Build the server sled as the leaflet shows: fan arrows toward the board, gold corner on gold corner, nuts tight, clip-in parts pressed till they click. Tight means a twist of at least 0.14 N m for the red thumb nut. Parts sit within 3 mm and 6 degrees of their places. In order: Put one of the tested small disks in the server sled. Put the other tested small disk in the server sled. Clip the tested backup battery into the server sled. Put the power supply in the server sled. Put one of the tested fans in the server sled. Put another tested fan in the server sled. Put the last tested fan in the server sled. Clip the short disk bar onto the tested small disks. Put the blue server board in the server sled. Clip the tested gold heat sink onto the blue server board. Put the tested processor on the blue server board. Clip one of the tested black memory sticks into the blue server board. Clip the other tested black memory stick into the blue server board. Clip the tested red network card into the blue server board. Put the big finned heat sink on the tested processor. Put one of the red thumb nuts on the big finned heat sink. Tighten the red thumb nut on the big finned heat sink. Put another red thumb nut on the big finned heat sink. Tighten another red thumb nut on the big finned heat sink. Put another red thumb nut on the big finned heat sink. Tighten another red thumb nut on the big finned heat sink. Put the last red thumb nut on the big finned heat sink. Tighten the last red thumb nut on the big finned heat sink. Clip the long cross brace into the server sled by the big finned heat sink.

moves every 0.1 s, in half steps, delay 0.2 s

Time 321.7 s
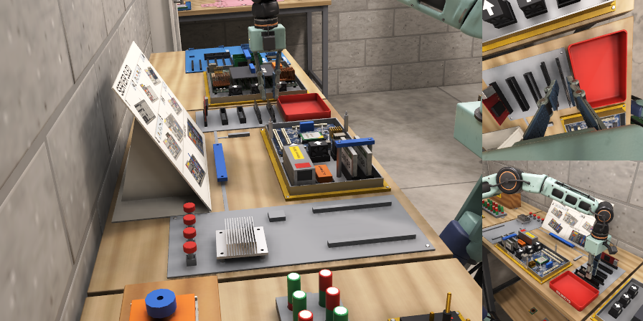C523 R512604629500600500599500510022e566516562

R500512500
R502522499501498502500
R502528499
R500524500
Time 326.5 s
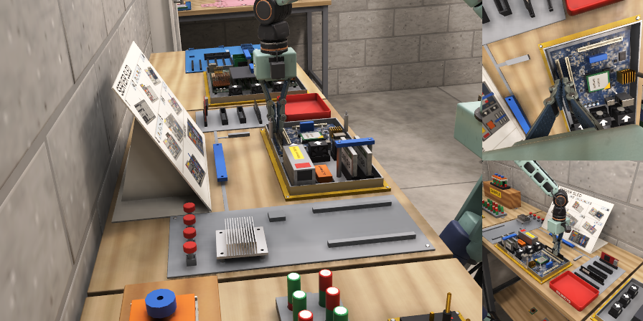C523 R514608571500600500599500510002e569484528

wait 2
R500504500
R500510500
R500516500
R500522500
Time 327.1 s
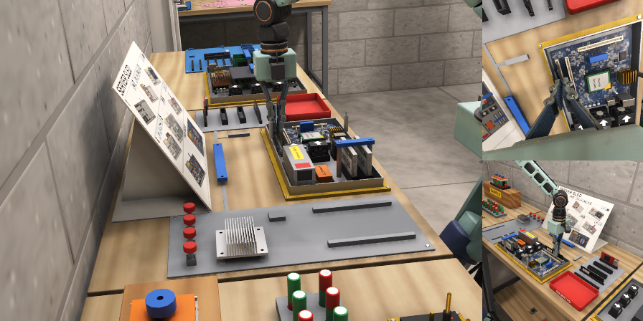C523 R514609571500600500599500510002e569485528

hold
R500522500
hold
hold
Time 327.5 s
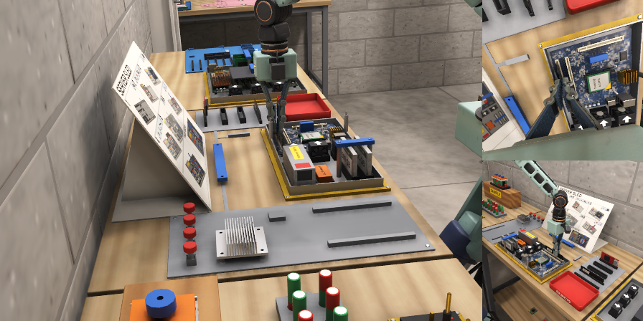C523 R514609571499600500599501510002e569485529

R500526500
R500530500
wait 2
R500514500
R500500500500500500510
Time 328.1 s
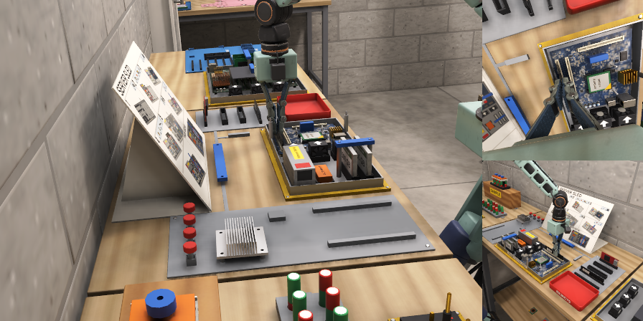C523 R514609571499600500599501510002e569485529

R500498500500500500507
hold
hold
R500496500
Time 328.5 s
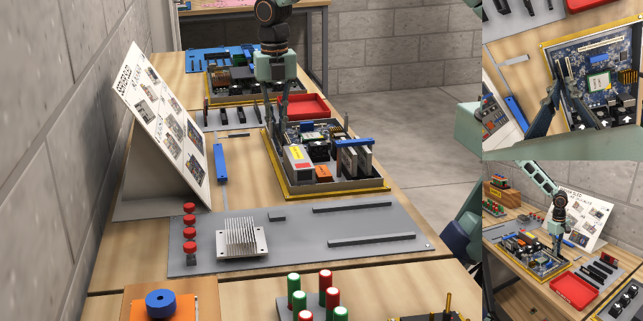C523 R514609571499600500599501510013e569485528

R500482500
R499464503
R496446517
R493436538500500500509
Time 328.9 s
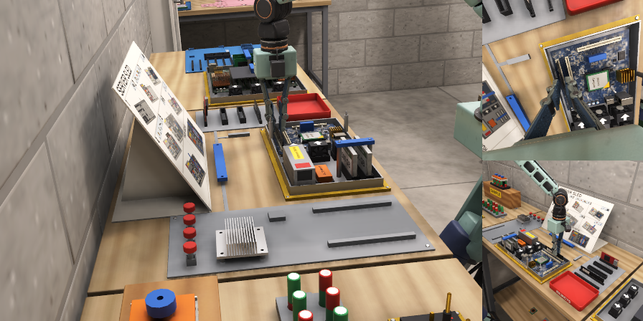C523 R514606571499600500599501511013e570484528

R487448571
R482468598
R477486613499500498500
R475496613
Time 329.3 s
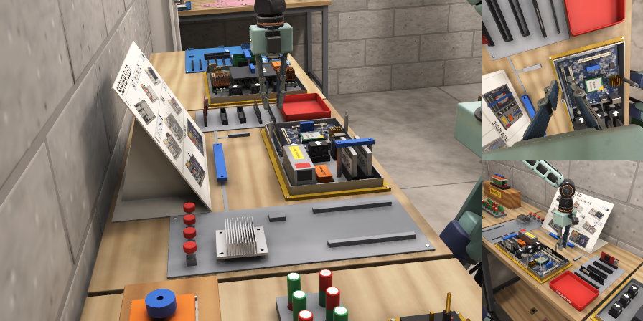C523 R512594582499600500599501511022e572483530

R476504613
R477514611
R478526604
R480538589
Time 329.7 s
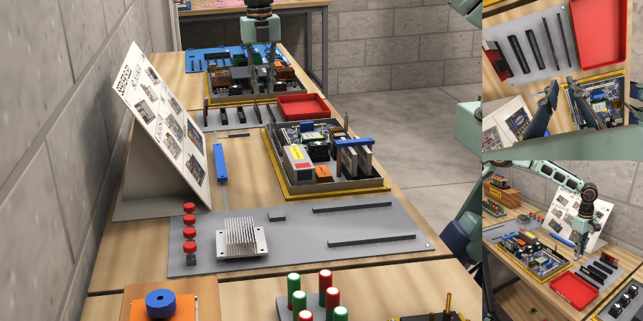C523 R506593607500600499599500511022e566497545

R487542560
R491542530
R495524509
hold
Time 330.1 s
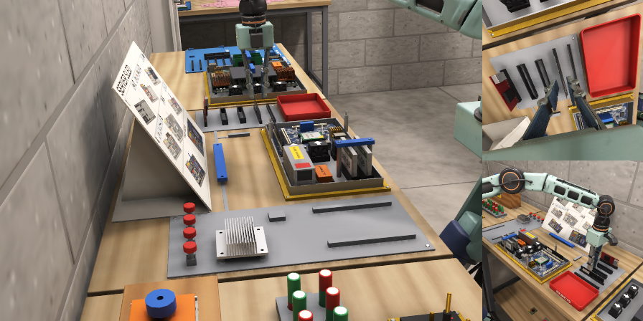C523 R503601622500600499599500511022e563518559

R498498501
hold
hold
R500512500
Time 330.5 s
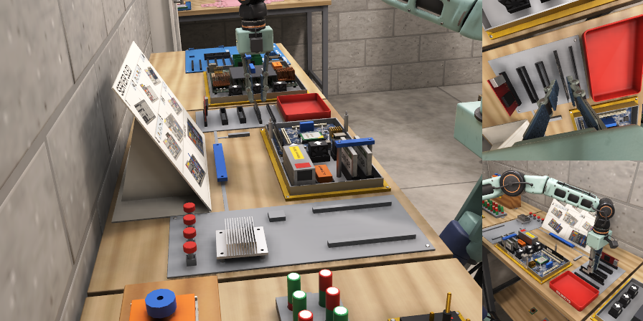C523 R503604623499600500599501511022e562520560

R500524500
R500530500
R498526501
R500520500
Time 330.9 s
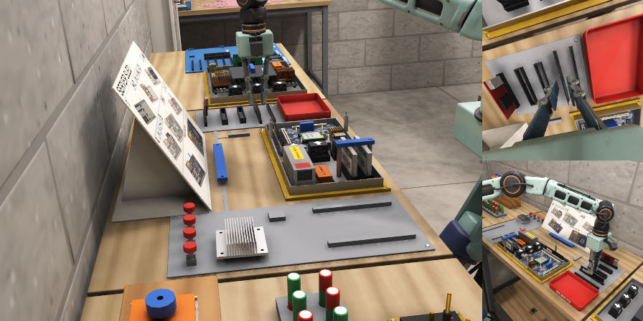C523 R503607623500600500599500511022e562521560

R500512500
R500506500
hold
R500502500500500500478
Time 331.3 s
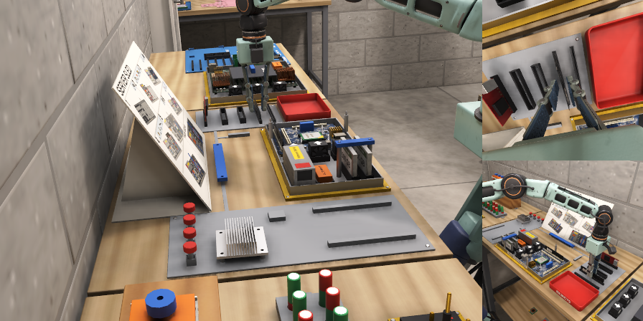C523 R503611623500600500599501511022e562522561

hold
hold
hold
hold
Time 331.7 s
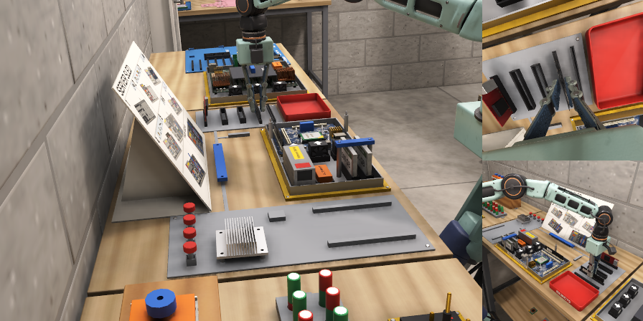C523 R503611623499600500599501511009e562523561

hold
hold
hold
R500484500
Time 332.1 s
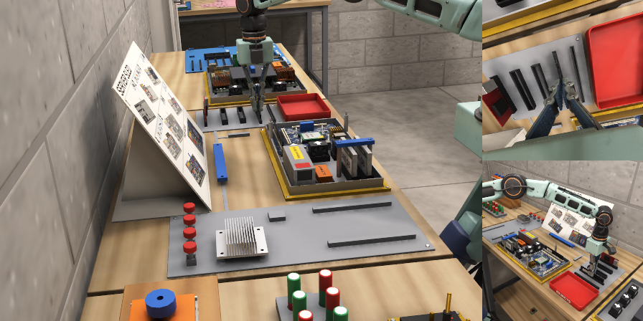C523 R503611623499600500599501510002e561523561

R502466495
R508450474
R516444447
R523448418
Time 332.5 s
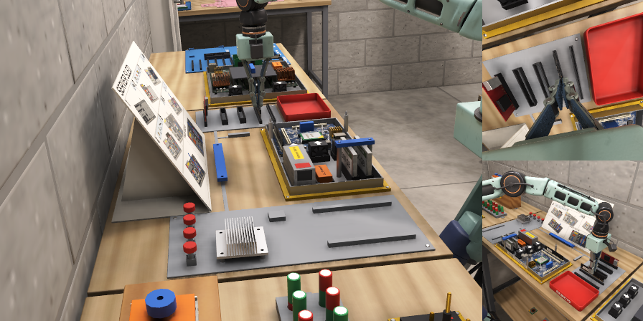C523 R503606623499600500599501511002e562520560

R530460395497500499500
R536474384
R537484381497500497500
R537494379495500498500
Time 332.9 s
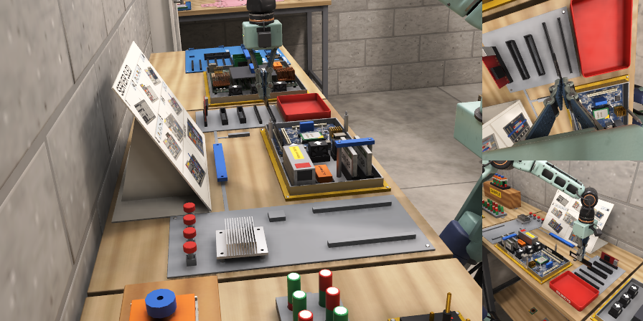C523 R508596604498600500599502511002e566498547

R535502382495500498500
R532518390
R527534403497500497500
R518546437
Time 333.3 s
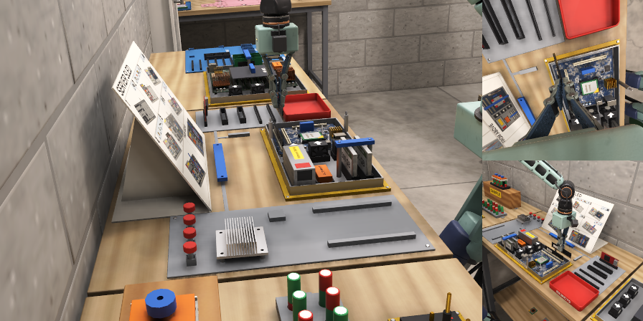C523 R516595581499600498599501511002e573482531

R508546473
R501530493
hold
hold
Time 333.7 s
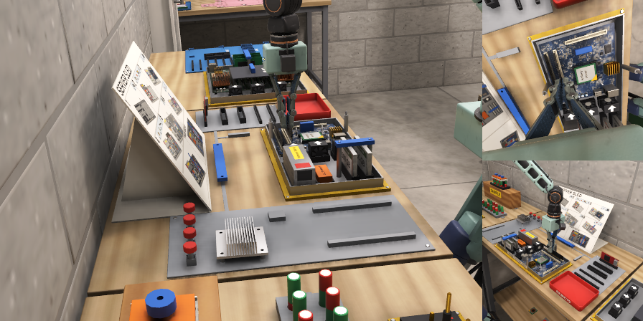C523 R520605567500600497599500511002e574480526

R501500502
hold
hold
R500504500
R500510500e500504511
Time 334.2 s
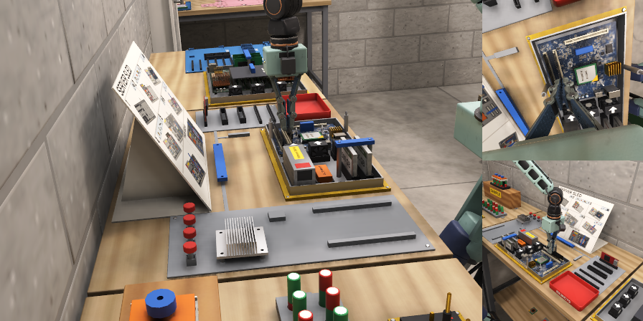C523 R520605567500600497599500511002e574480526

R500512500e499504512
R501510502498500501500e499504507
R499506503
R499502507500500500500
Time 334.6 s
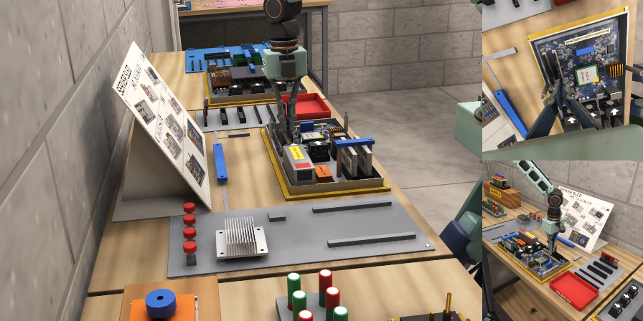C523 R520607567500600496599500511002e573481528

R500502504504500500500
R500504500507498501500
R501504497
R501504497
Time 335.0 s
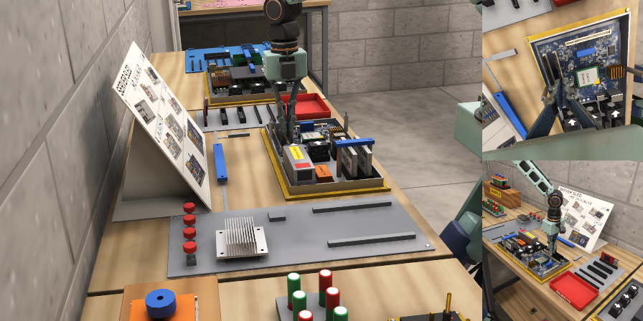C523 R520608567500600498599501511002e573481528

hold
R500502500502500499500
hold
R500502500
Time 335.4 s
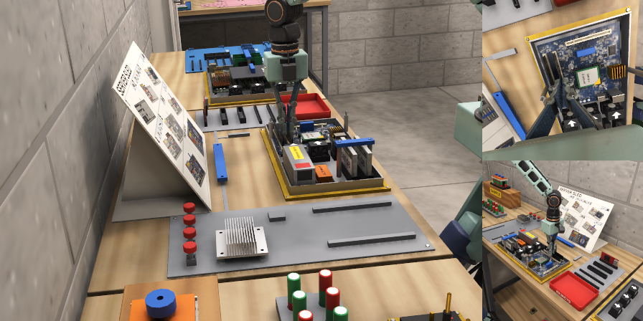C523 R520609567500600499599500511002e573481527

hold
R500508500
R500514500
R500520500
R500526500
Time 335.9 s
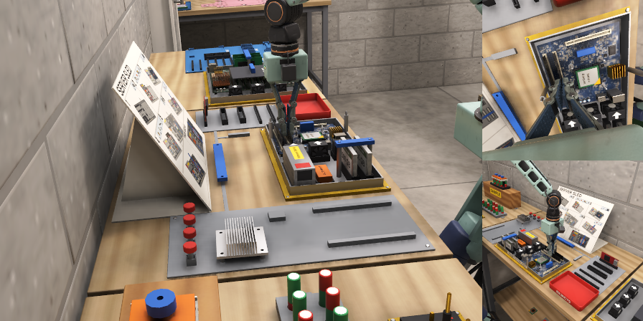C523 R520609567500600500599500511002e573481526

hold
hold
R500514500
R500502500500500500510
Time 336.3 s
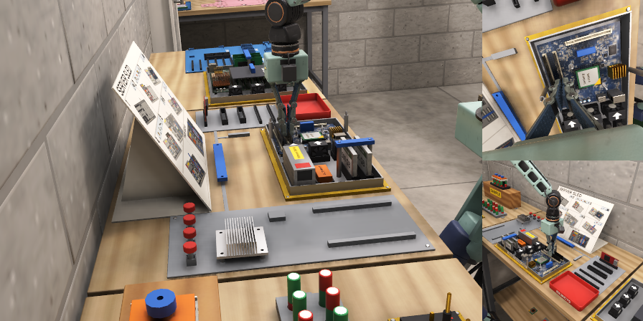C523 R520609567499600500599501511002e572481527

R500500500500500500507
hold
hold
R498496501
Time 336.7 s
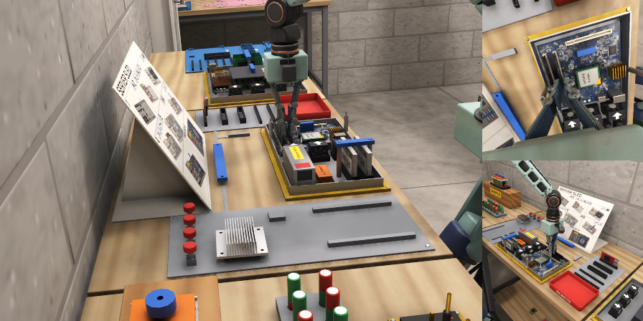C523 R520609567499600500599501511007e573481526

R498478501
R498452501
R500428500
R500414500
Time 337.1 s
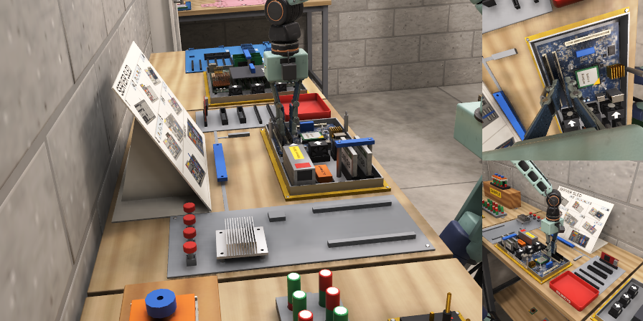C523 R520607567499600500599501511013e574480526

R500416500
R502430499
R500460500
hold
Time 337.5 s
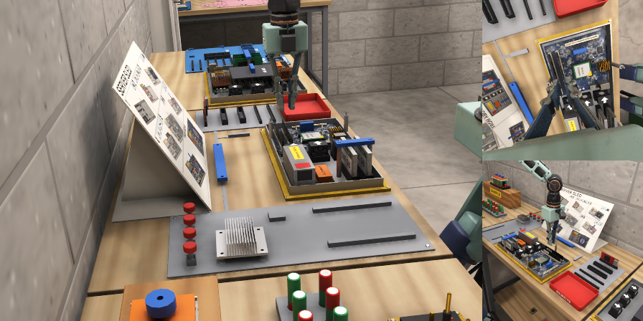C523 R520592567499600500599501511013e581474522

R500502500
hold
hold
B500496500
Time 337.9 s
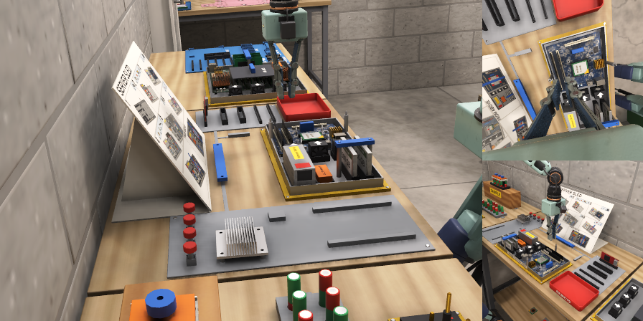C523 R520585567499600500599501511013e583473521

B500490500
B501482499
B501476499
B501471499
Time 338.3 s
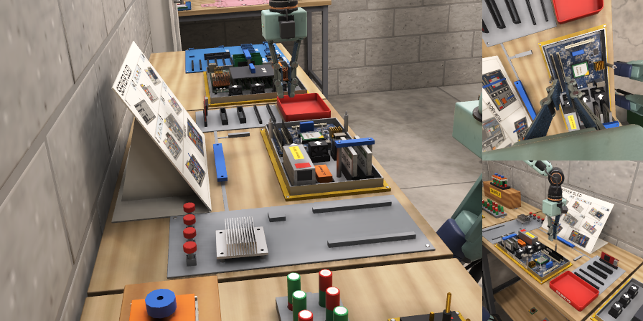C523 R520585570499600500599501511013e583473523

B501468499
B501467499
B501467499
B501470499
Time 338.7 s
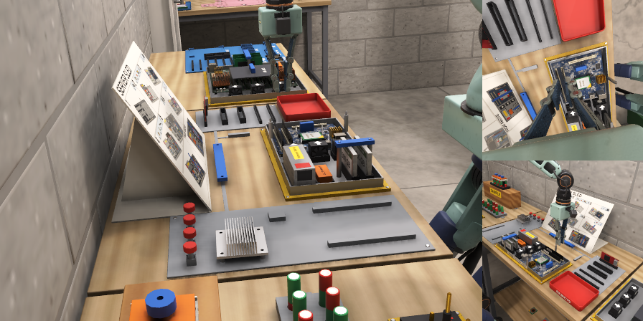C523 R518585583499600500599501511013e581473535

B500474499
B500480500
B500487500
B501493500
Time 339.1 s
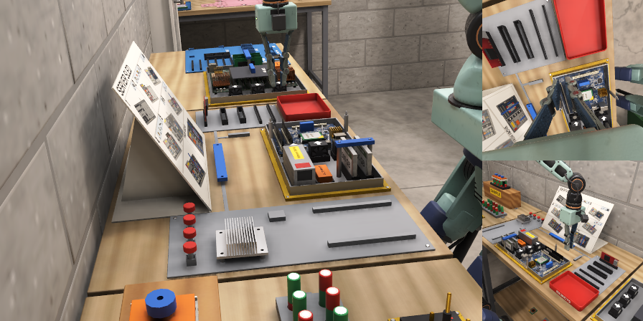C523 R517585595499600500599501511013e579473549

hold
hold
hold
hold
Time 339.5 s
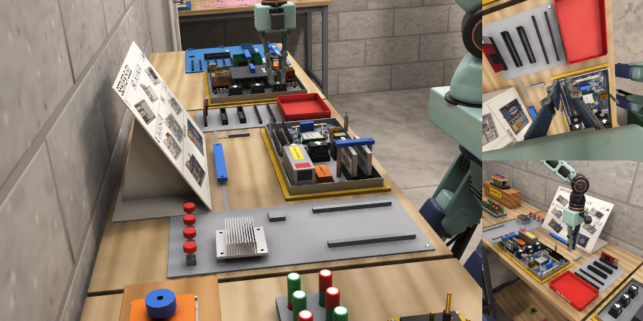C523 R516585598499600500599501511013e579473552

hold
R477502508502500499517
R451502518504500500500
R425504529505500502500
R411504535507500501500
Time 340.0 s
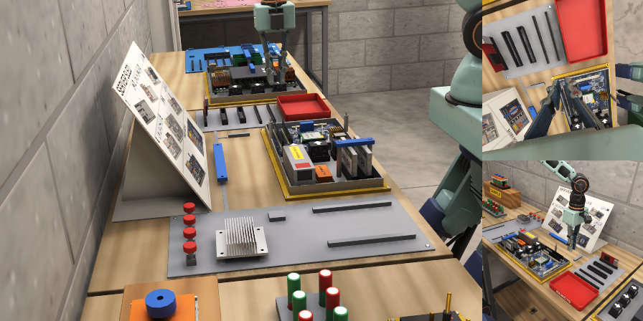C523 R516585598499600500599501511013e577474553

R401506538509500500500
R396506537512500501500
R397508539512500503500
R398514541512500503500
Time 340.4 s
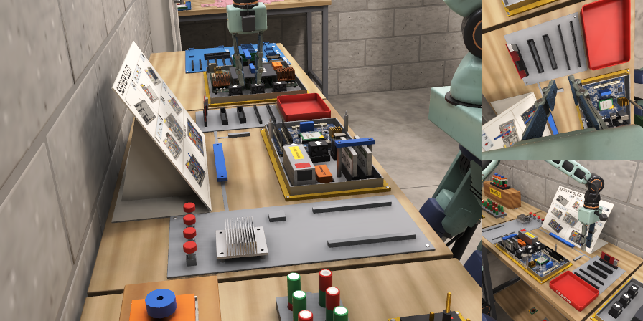C523 R496586606500600505599500511030e564484556

R403526539512500503500
R420538531510500502500
R448542521508500503500
R473540512
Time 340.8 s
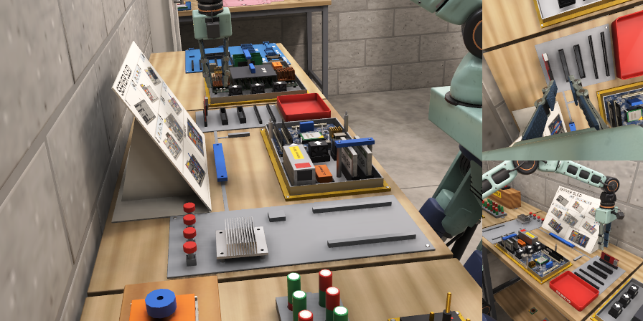C523 R474589614499599514599499510030e550504561

R488522503
hold
R500500500
hold
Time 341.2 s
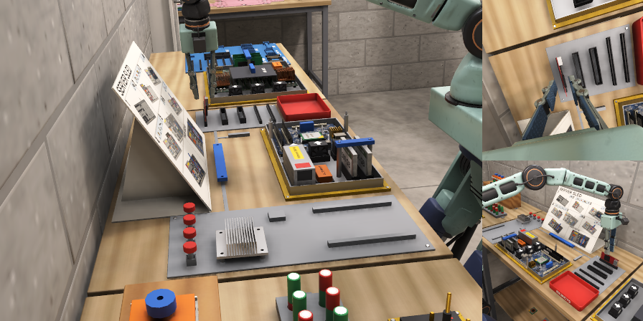C523 R466597617498599517599500510030e544516564

R500502500
R501510502
R501520502500498500500
R500530504
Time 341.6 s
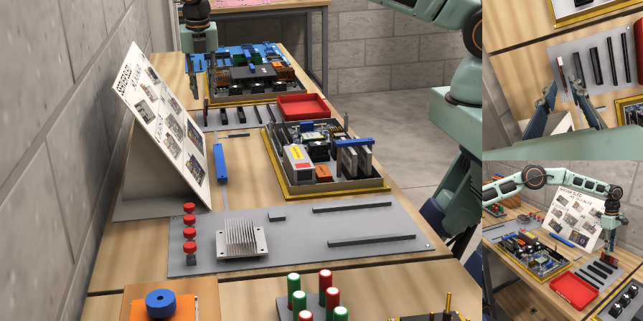C523 R466597617498599517599500510030e544515564

R499532507
R499528507
R500522504
R501516502
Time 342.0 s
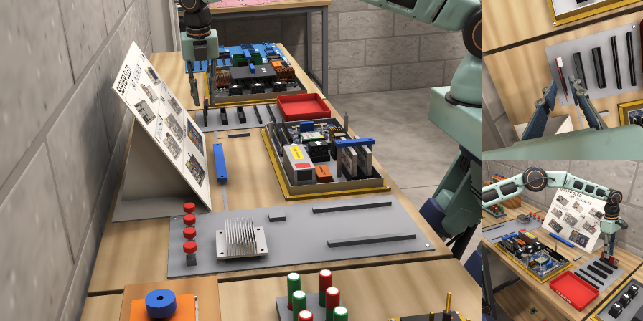C523 R466603618498599517599500511030e544517564

R499510503
hold
hold
hold
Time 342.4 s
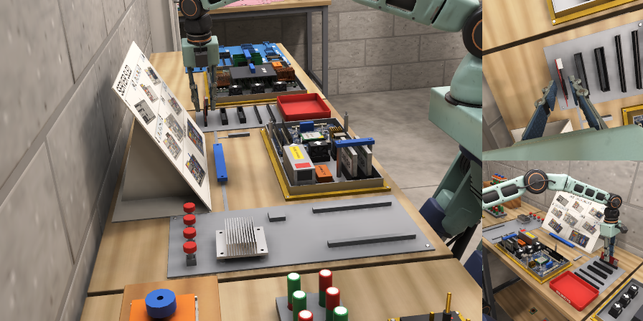C523 R466606618498599517599500511030e543519565

R500500500500500500470
hold
hold
hold
hold
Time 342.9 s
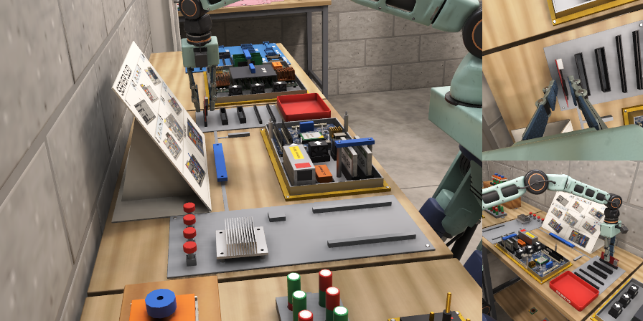C523 R466607618498599517599500511022e543519565

hold
hold
hold
hold
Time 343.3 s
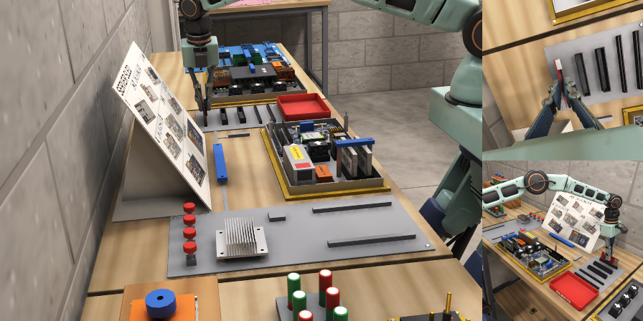C523 R466607618498599517599500511008e543519565

hold
R502488499
R504472498500498500500
R515454493499490498500
R532446488498478496500
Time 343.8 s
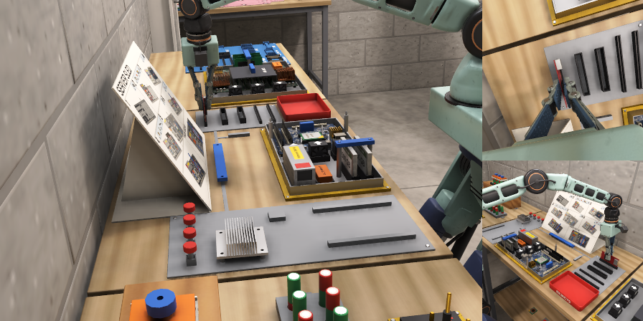C523 R466605618497599517599501511008e543519565

R557446477497462497500
R585456464496450495500
R600466455496440495500
R606478453495436494500
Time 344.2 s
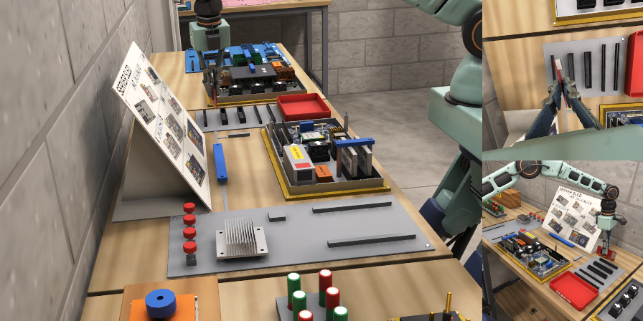C523 R475595615495599515595500532008e549504562

R607490455495432494500
R605496455493430494500
R608498456496430495500
R609502456497430497500
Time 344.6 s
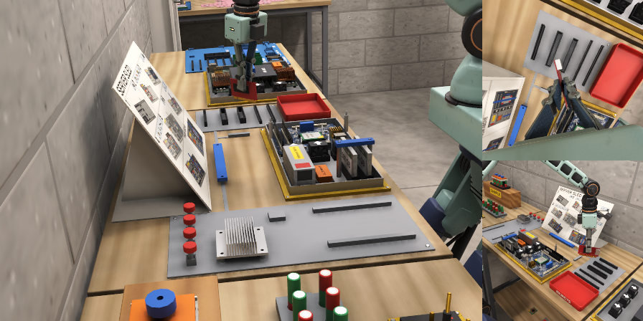C523 R495590606492599510573499569008e568481558

R609506454497432499500
R603512456497436499500
R596526459498444501500
R583538465498452501500
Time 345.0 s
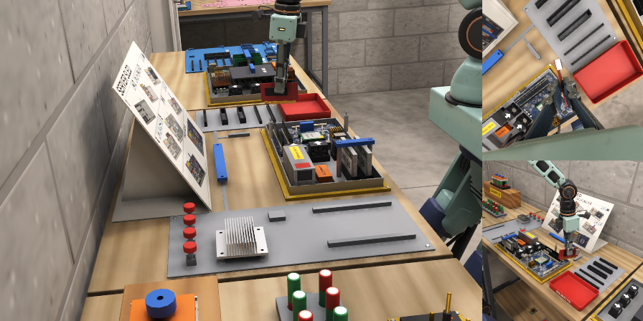C523 R521590596488599503523499597008e588469557

R555544476498466501500
R526542489500480500500
R509528496499490498500
hold
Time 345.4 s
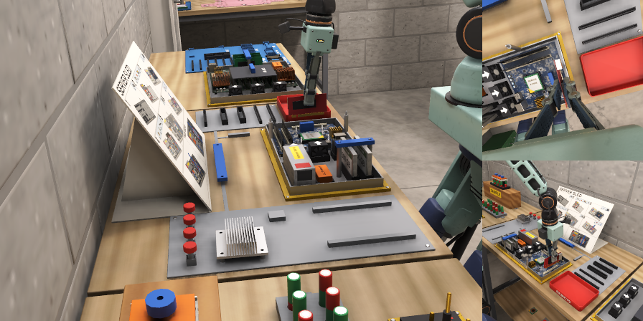C523 R536598589486599499492500600008e597466556

hold
R500504500
R500510500
R500512500
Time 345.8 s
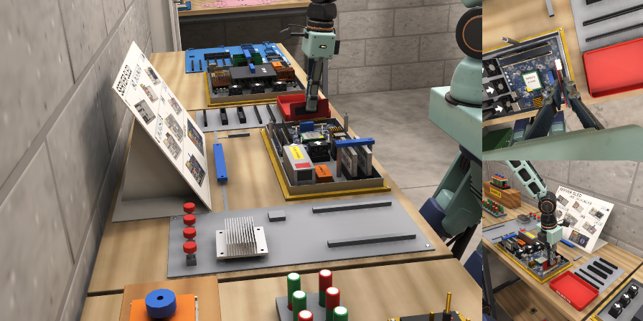C523 R537601589487599498489500599008e596467558

R497510499
hold
R495504498
R497506499500498504500
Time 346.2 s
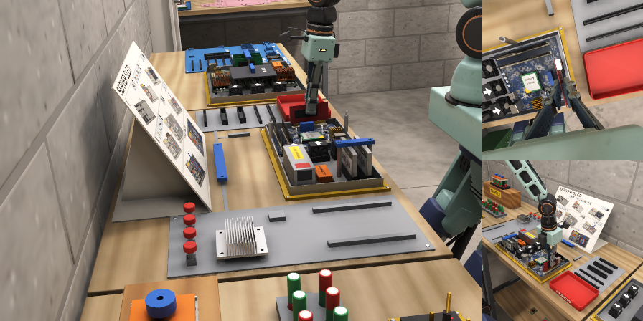C523 R537603589487599498489500599008e595467559

R502508499499498507500
R503506501499500507500
hold
hold
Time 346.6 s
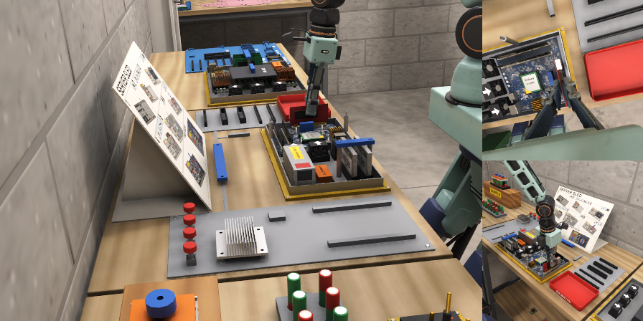C523 R537604589483599498489500599008e595467560

R500508500
R498516501
R498526501
R497532499
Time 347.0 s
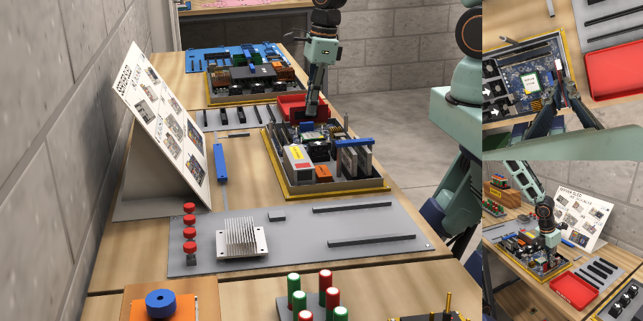C523 R537604589482598498489500599008e596467560

R497534499
hold
hold
R498516501
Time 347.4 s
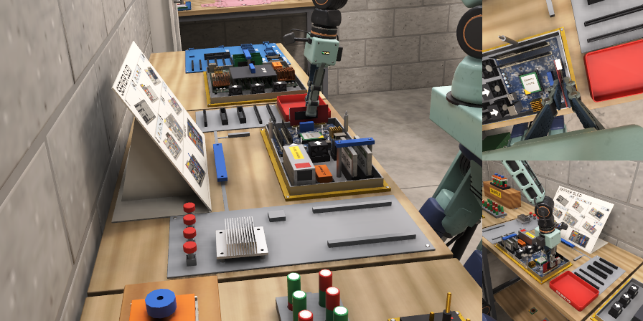C523 R537604589482598498489500599008e595467560

R500504500500500500510
R500500500
hold
hold
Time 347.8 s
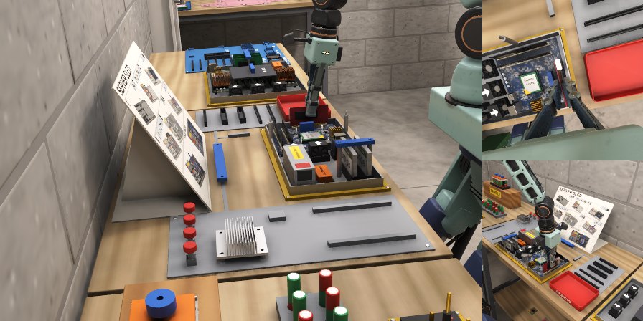C523 R537604589482598498489500599012e596467560

R500496500
R500482500
R499464498
R498444490499504498500
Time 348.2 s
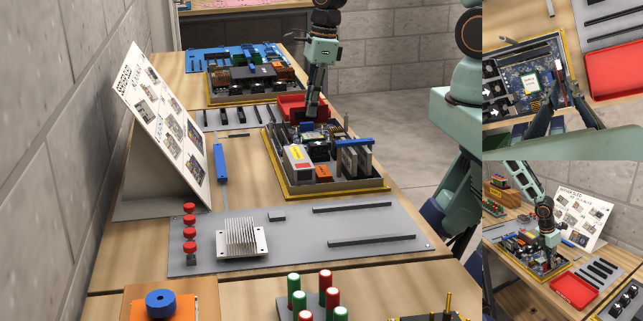C523 R537604589482598498489500599018e596467560

R493432475498510496540
R480438441497518497540
R471458410497526497540
R465478393496530495534
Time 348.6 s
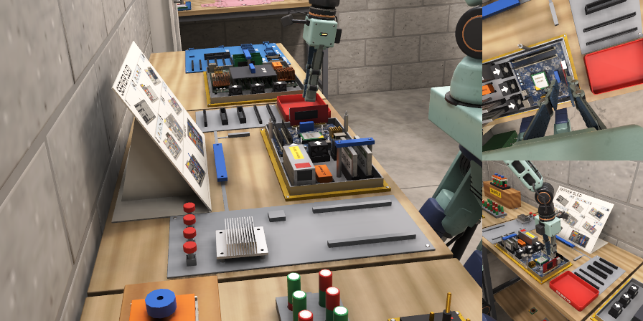C523 R536591585483599498494501600025e602464552

R462490386494534496500
R462498386494536496500
R463504387494538496500
R463508387494538496500
